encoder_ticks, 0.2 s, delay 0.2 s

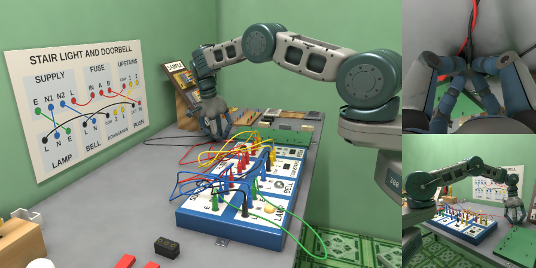R joints 38 16 67 48 34 65 26, 411 -568 22, -22 -10 -97, -33 -93 17, 21, tips 0 -20 157, 20 0 157, 0 20 157, -20 0 158. Torso joints 573. Base. Camera 651 449 396, -16 -93 -33, -98 18 -5
2477,2226,2805,2592,2431,2788,2348,21,0,-20,157,20,0,157,0,20,157,-20,0,158,573,0,0,2048

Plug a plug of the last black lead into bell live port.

2476,2223,2806,2591,2433,2789,2351,21,0,-20,157,20,0,157,0,20,158,-20,0,158,573,0,0,2048
